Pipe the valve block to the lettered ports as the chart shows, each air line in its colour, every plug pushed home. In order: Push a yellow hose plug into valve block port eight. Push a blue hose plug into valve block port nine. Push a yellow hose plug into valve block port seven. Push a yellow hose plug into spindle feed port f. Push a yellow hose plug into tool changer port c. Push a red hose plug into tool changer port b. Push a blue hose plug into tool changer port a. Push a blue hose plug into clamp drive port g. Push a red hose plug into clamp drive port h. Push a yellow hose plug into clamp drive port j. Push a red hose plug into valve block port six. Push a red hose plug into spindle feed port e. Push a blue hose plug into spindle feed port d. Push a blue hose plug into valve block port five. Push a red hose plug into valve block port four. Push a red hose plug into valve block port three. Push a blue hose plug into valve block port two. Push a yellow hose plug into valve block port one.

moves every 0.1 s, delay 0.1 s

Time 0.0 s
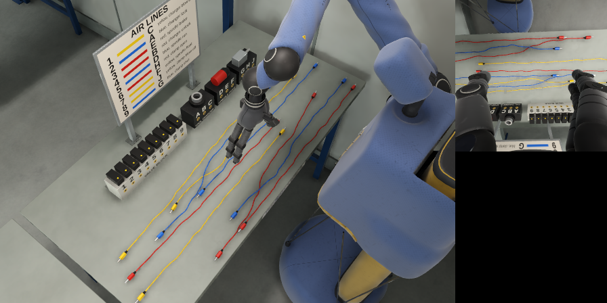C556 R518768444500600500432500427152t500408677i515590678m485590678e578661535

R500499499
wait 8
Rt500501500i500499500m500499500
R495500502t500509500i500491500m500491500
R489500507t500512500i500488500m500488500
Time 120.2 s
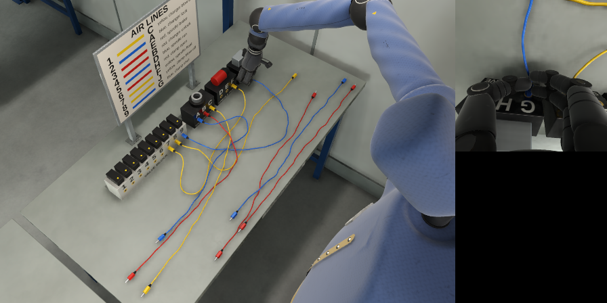C556 R524835572490599507446501416000t500489657i515506659m485511661e604692505

R490497505
R494496502
R498496498
R500497497
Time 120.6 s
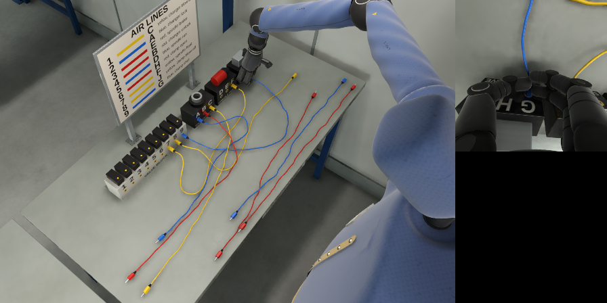C556 R524835572490599508446501416000t500489657i515506659m485511661e605692505

R501497497
hold
R499497497
hold
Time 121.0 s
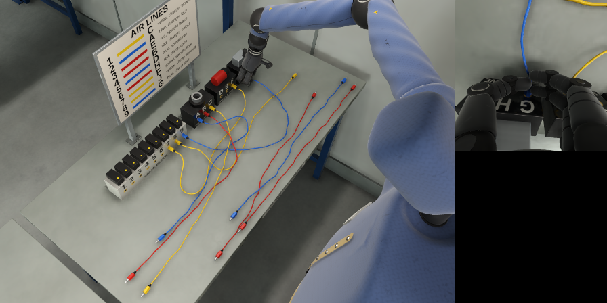C556 R524835572489599508446501416000t500489657i515506659m485510661e606692505

hold
hold
R501497498t500503497i500499498m500496496
Rt500494500i500509500m500505498
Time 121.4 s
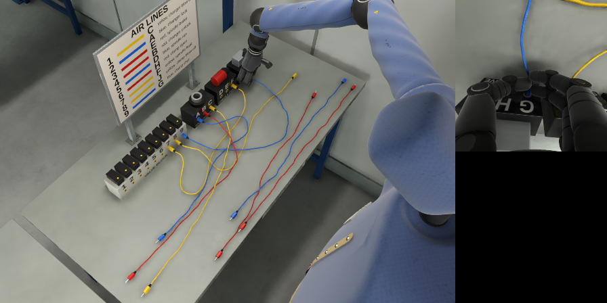C556 R524835571490599508446501416000t500489657i515506659m485510661e606692505

Rt500488502i500515501m500511499
Rt500488502i500516502m500512500
Rt500493501i500509501
Rm500503500
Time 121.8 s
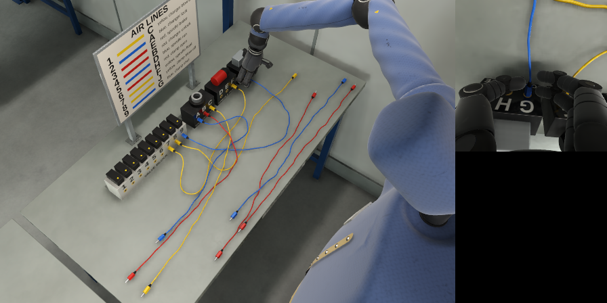C556 R524834571490599508446501416022t500477659i515521660m485521660e607692505

hold
R500498498
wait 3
R501497498
R504494496
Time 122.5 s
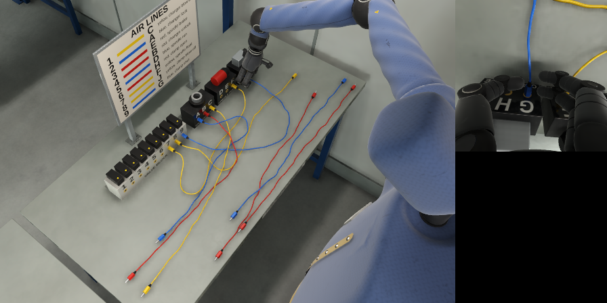C556 R524834571490599508446501416023t500476659i515522660m485522660e607692505

R507489493
R512482489500502500500
R518478486500504500500e520487502
R524477485499510499500
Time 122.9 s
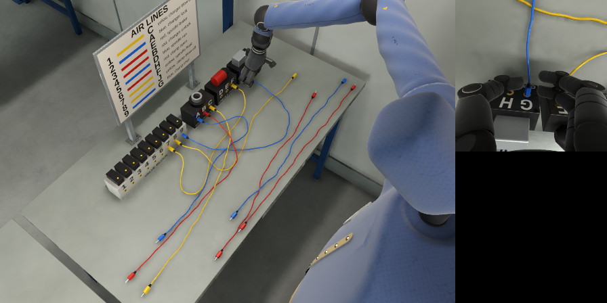C556 R528829568490599508445501417023t500476659i515522660m485522660e613689505

R529479484498517499500
R532484485498522499500
R533488487497525498500
R534491488497526498500
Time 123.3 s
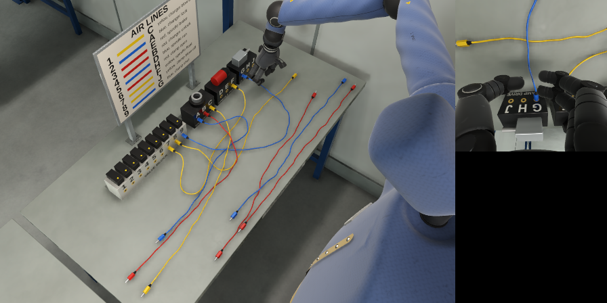C556 R542821561494599509421501438023t500476659i515522660m485522660e631684505

R534492488497526499500
R535494488497526499500e522501497
R535496489497526499500
R536497490497526499500
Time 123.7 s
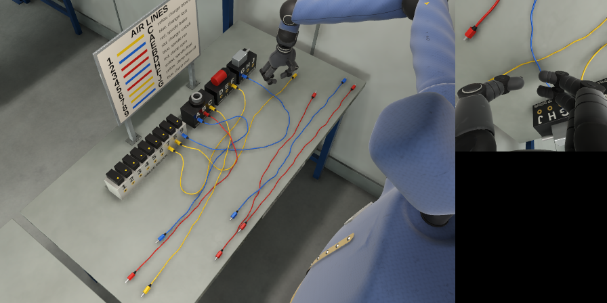C556 R558819557498600507403500474023t500476659i515522660m485522660e644684502

R536499490497526499500
R536499490497526500500
R536500490497526500500
R536501490497526500500
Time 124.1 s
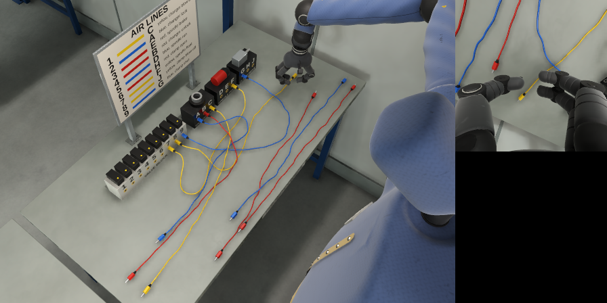C556 R574819553500600504401500514023t500476659i515522660m485522660e657685499

R535503490497525500500e524502491
R535506491498522501500e523502492
R532509492498518501500e520503492
R524513493499511500500
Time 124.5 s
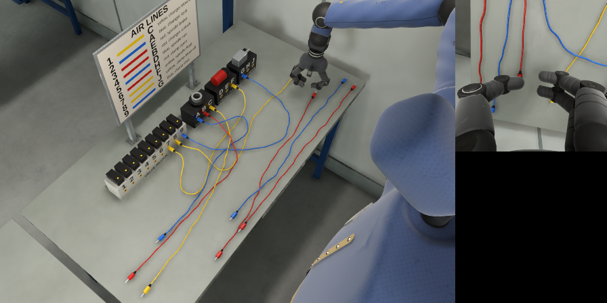C556 R587822550500600501410500543023t500476659i515522660m485522660e666686496

R515516494500505500500
R506512497500502500500
R502507498
hold
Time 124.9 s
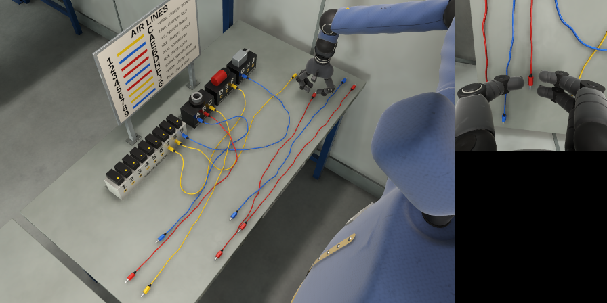C556 R592828548500600500413500550023t500476659i515522660m485522660e670687494

hold
hold
hold
hold
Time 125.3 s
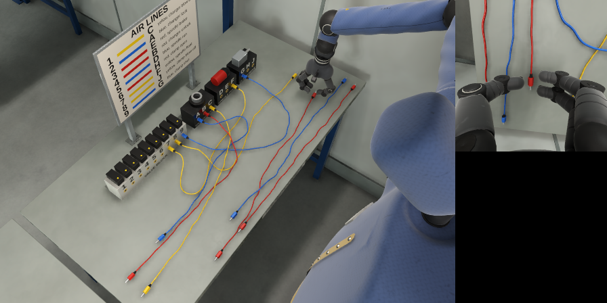C556 R593829548500600500413500550023t500476659i515522660m485522660e670687494

R499499499
hold
hold
hold
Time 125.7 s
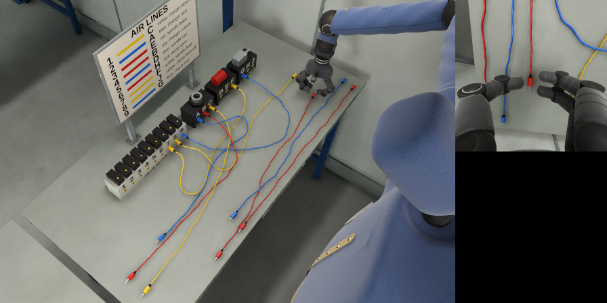C556 R592829548500600500413500550023t500476659i515522660m485522660e669688494

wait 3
R501505500500499500500
R502514502
R503520503500499500500
R503522503
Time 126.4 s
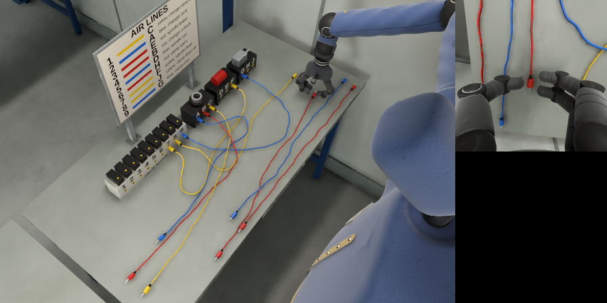C556 R593835549500600500413501549023t500476659i515522660m485522660e667690495

R501519501501499501500
R501514499
R501508498
R500503498500500500500
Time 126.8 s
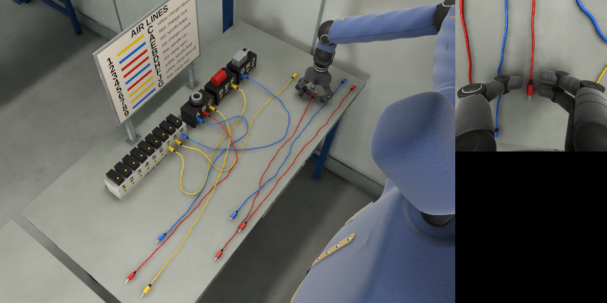C556 R594842550500600500412500548023t500476659i515522660m485522660e665692496

hold
R500499499
hold
hold
R500498499
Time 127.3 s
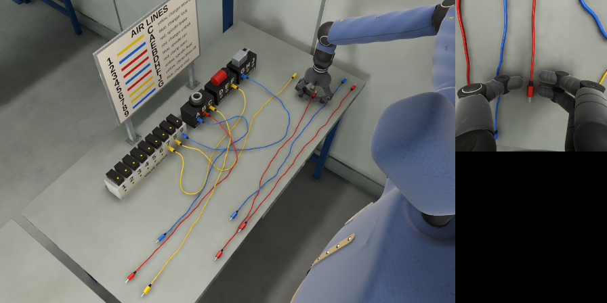C556 R593843550500600500412500548023t500476659i515522660m485522660e664693496

R500498500
hold
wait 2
Rt500507500i500495500m500495500
hold
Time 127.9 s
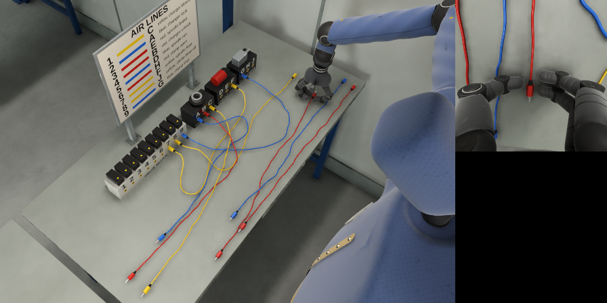C556 R593843550500600500412500548020t500478659i515521660m485521660e664693496

Ri500495500m500495500
Rt500503500i500495500m500495500
Rt500503500i500495500m500495500
Rt500503500i500495500m500495500
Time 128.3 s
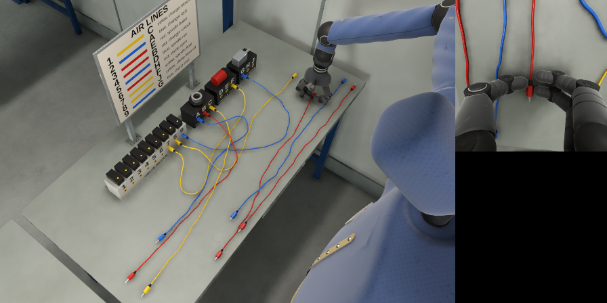C556 R593843550500600500412500548008t500484659i515514660m485514660e664693496

Rt500504500i500495500m500495500
Rt500499499i500495500m500501500
Rt500500499i500499500m500499500
Rt500502498i500500499m500498499
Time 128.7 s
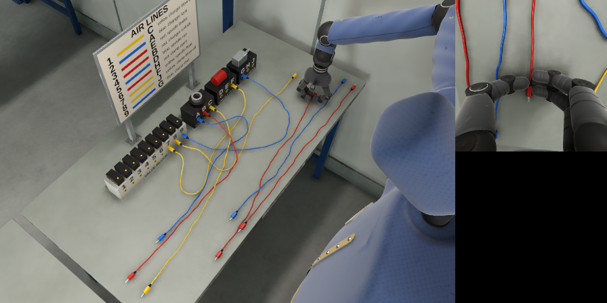C556 R593843550500600500412500548004t500485659i515509660m485513660e664693496

Rt500504498i500499498m500496498
Ri500499499
R500496498m500497499
R500492497i500499500
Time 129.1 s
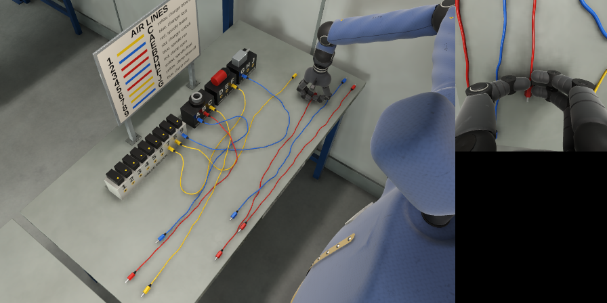C556 R593842550500600500412500548000t500488657i515509659m485511660e664692496

R500487497t500502499m500497499e499495501
R499481497t500503499i500498500
R497475496501497500500i500498499m500496498
R495471495501492500500t500504498
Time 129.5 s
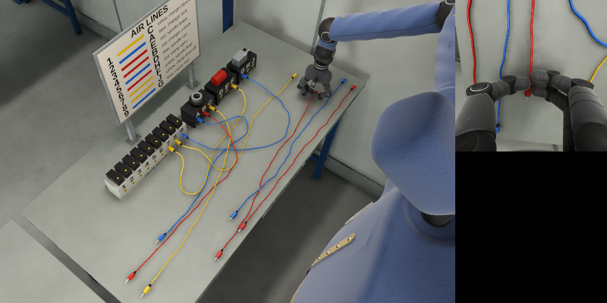C556 R593835549500600501411499546000t500488657i515508659m485511660e667689495

R489469498501487501500i500498499
R482471501502482502500
R475477505502477502500
R468481509502474502500t500503499
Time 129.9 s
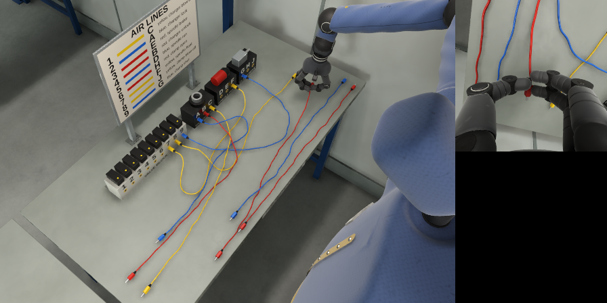C556 R585824550496600503402496522000t500489657i515507659m485511660e668686495

R463486512503472503500e475495510
R461490513503471504500m500495498
R463493514502471504500
R463497514501471504500
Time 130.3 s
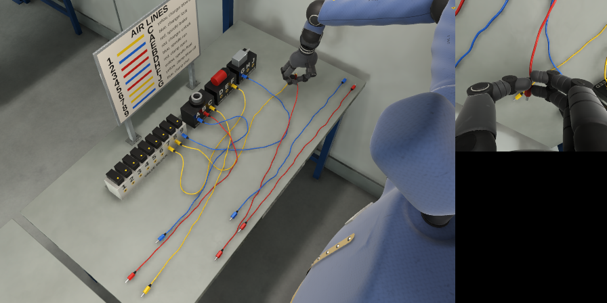C556 R569820557490599502403491479000t500489658i515508659m485511661e657685499

R462499515501471504500t500504498
R463501516501471505500
R463504517501471505500e453503511
R465507517500472504500
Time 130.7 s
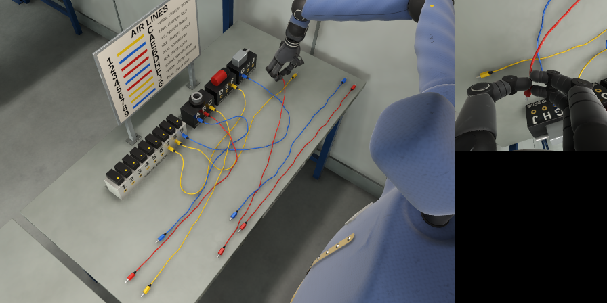C556 R555821563484599497419485443000t500489658i515508659m485511661e645685502

R464510518500474504500
R469516517500481503500
R475517515500488502500
R482515511501495501500
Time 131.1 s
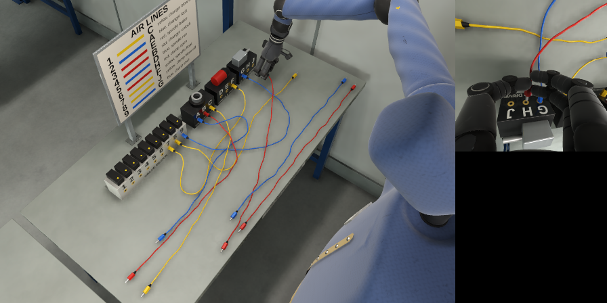C556 R539829572481598489445480419000t500489658i515508659m485511661e617690505

R488511507
R493507504
R497502502
hold
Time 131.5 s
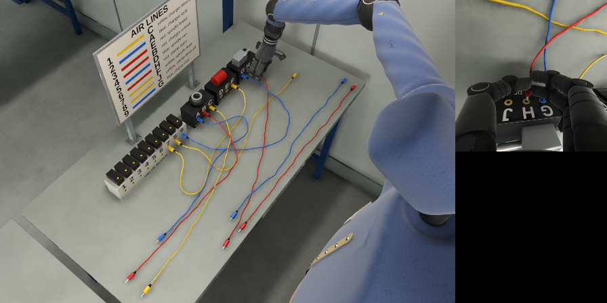C556 R535833575481598490446481418000t500489658i515508659m485511661e611694505

hold
R500498498
hold
hold
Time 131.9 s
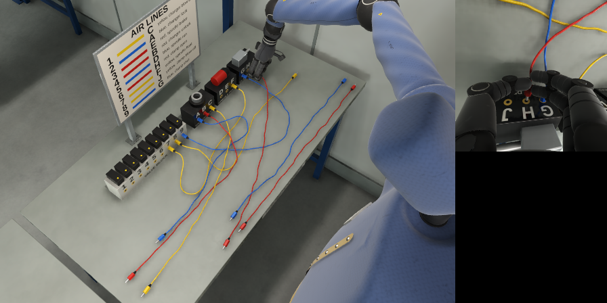C556 R535833575481598490445481418000t500489658i515508659m485511661e611694505

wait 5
R501498498
hold
hold
hold
R499498500500498500500
R497499502500496500500i500497499
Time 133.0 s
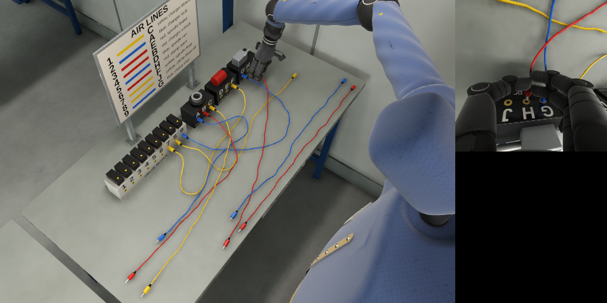C556 R535833576481598490446481418000t500489658i515508659m485511661e610694505

R496501502
R497502501501499499500
R497501500
R497500500
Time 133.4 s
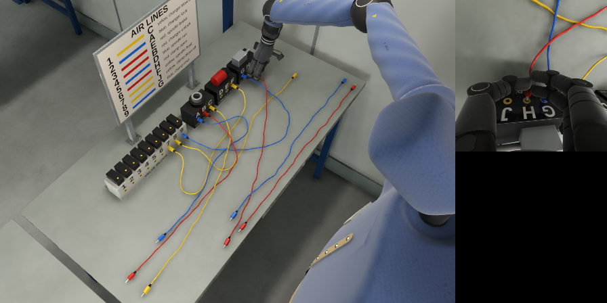C556 R533834577482598490449482416000t500489658i515507659m485511661e606695505

R497499501
R497497502
R497497500
R498498499
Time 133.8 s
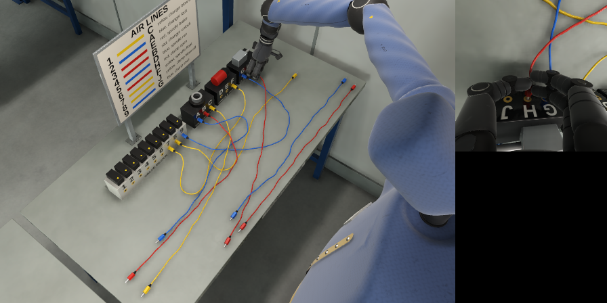C556 R532834578482598490448482416000t500489658i515507659m485511661e604696504

hold
hold
R495497501t500505498m500494497
R492496503t500508496i500495497m500491495
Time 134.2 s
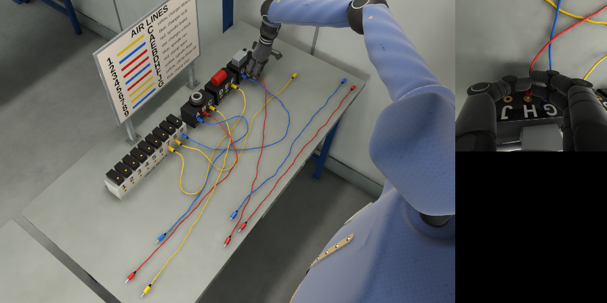C556 R532835578482598490448482416000t500489658i515507659m485511661e603696504

R489496505t500508495i500494497
R488497506
R487496506
R489497505t500508496m500490494
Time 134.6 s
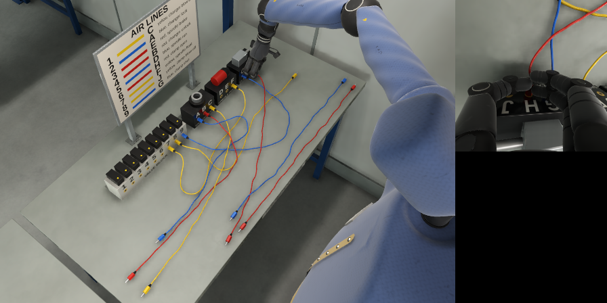C556 R530834580482598489448482417000t500490657i515507659m485511661e599698504

hold
R491497504
R495497501
R499496497
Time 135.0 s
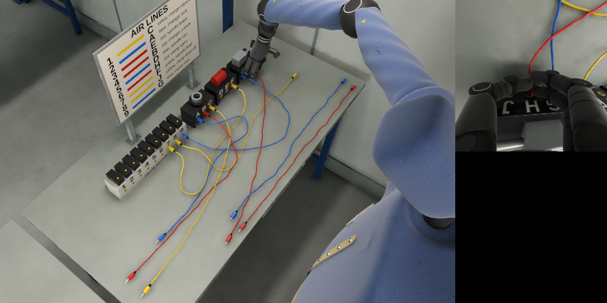C556 R530834580482598490448482417000t500491657i515507659m485512661e598698503

R501497496
R501497495
hold
hold
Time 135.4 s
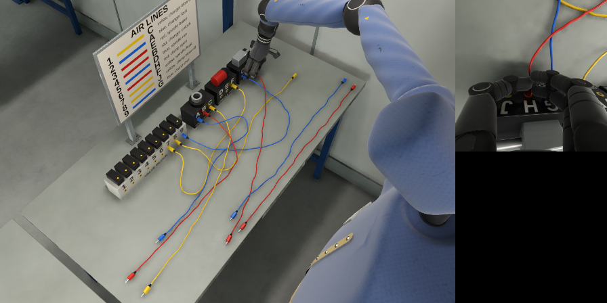C556 R530834580482598490448482416000t500491657i515507659m485511661e601697504

hold
Rt500506496i500496497m500492495
R501497497t500498499i500503499m500499497
Rt500489501i500512501m500508499
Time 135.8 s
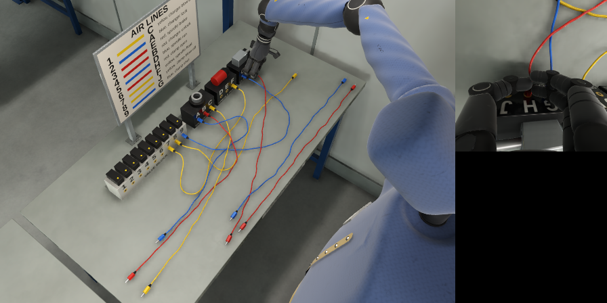C556 R530834579482598490448482416000t500490657i515507659m485511661e601697504

R502498497t500486502i500515501m500511499
Rt500489501m500510500
Ri500506501
Rm500502500
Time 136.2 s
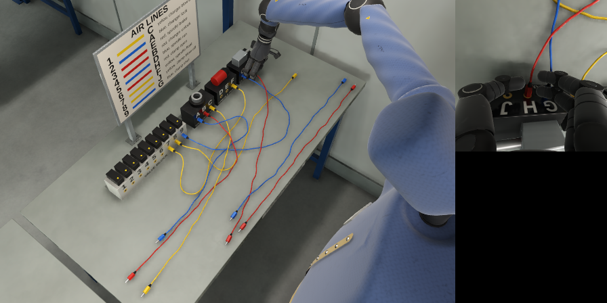C556 R530834579482598490448482416023t500477659i515521660m485522660e602697504

hold
hold
Rt500501500
R503495497
R505491494
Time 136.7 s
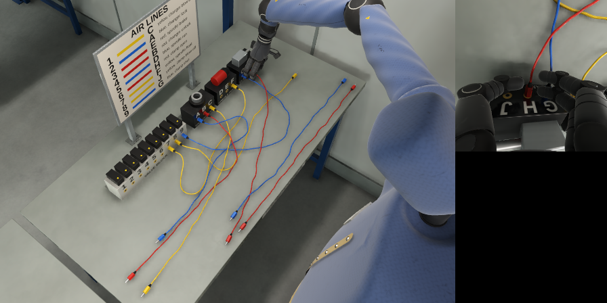C556 R531834579482598490448482416023t500476658i515522660m485522660e602696504

R510485491500502500500e511491502
R514480488500504500500
R518479487500510499500
R518481488500517498500
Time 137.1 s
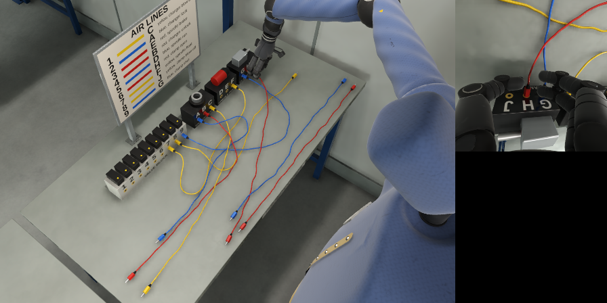C556 R536827575482598492442483421023t500477658i515522660m485522660e615689505

R517484491500522498500
R517486493500525497500
R519488495500526497500
R520490496500527497500
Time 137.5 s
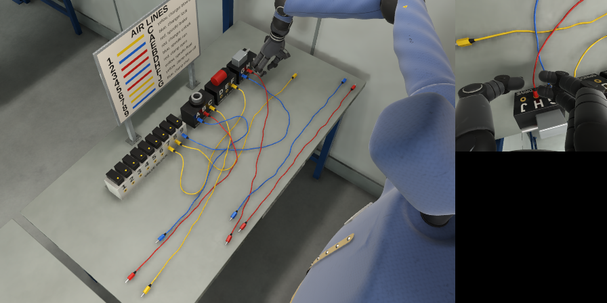C556 R544822572484599499417486446023t500477658i515522660m485522660e629688505

R522492498499527497500e512499499
R523493500499527496500e507500499
R521494502499527496500e504503499
R522497502498527497500
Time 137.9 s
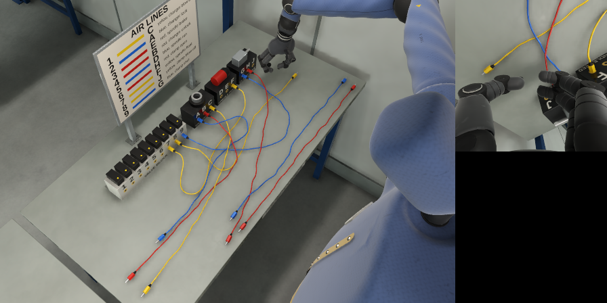C556 R554819573490599504402491485023t500477658i515522660m485522660e637687504

R521497504498527497500
R522499503498526497500
R522501504498526497500
R523502504497527497500
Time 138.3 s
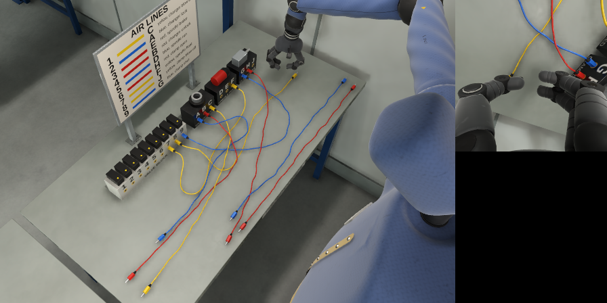C556 R564820575496600504403495526023t500477658i515522660m485522660e640689503

R520504504497525498500
R518507503498522498500e492507501
R515511502498517498500
R510514501499511499500
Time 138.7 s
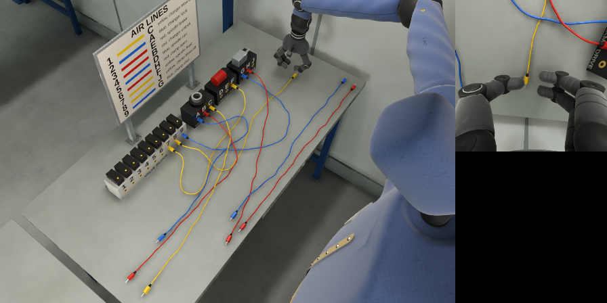C556 R571823577499600501417499556023t500477658i515522660m485522660e639691503

R507514500500506500500
R503510499500502500500
R500504499
R499500498
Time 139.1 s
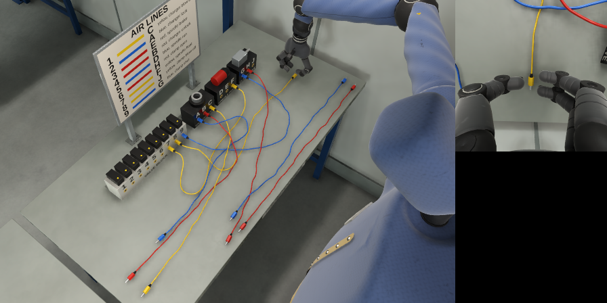C556 R573829578500600500420500561023t500477658i515522660m485522660e638694503

hold
hold
hold
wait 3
R502506500
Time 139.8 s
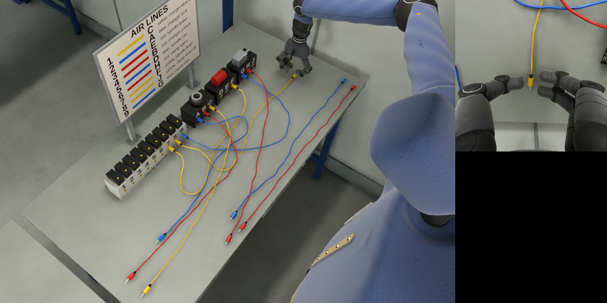C556 R573829578500600500420500560023t500477658i515522660m485522660e638694503

R503515502
R503521503500499500500
R502521504
R502519502
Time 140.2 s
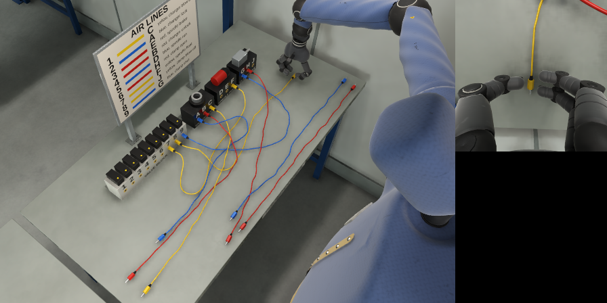C556 R574838580500600500420500560023t500477658i515522660m485522660e634699503

R500514499
R501508498
R500503498
R500501498
